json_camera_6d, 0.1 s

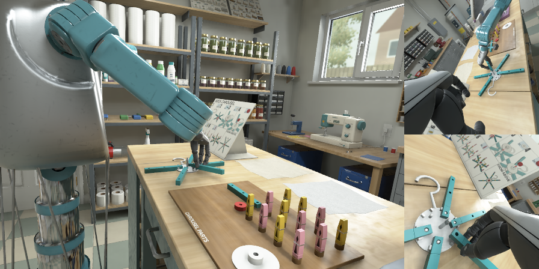R -11 110 910, -3 100 8, 59 -5 81, 11, tips 13 34 126, 22 60 128, 3 59 128. L -265 -179 1087, -5 98 19, -93 -12 36, 36, tips 15 -12 112, 15 -82 113, 6 -44 74. Base. Camera 316, 5 -98 -19
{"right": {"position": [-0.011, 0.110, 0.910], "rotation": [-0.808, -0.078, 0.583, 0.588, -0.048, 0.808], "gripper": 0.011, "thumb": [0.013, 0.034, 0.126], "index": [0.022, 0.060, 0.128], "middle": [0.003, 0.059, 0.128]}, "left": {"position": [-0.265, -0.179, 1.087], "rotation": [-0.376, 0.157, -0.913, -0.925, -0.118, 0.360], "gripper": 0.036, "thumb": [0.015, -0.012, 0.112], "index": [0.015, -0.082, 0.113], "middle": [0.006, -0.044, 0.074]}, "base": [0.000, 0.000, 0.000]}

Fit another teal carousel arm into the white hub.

{"right": {"position": [-0.012, 0.115, 0.912], "rotation": [-0.804, -0.074, 0.590, 0.594, -0.041, 0.804], "gripper": 0.000, "thumb": [0.013, 0.048, 0.122], "index": [0.022, 0.053, 0.126], "middle": [0.004, 0.051, 0.125]}, "left": {"position": [-0.265, -0.179, 1.087], "rotation": [-0.376, 0.156, -0.913, -0.925, -0.118, 0.361], "gripper": 0.036, "thumb": [0.014, -0.011, 0.112], "index": [0.015, -0.082, 0.113], "middle": [0.006, -0.044, 0.075]}, "base": [0.000, 0.000, 0.000]}
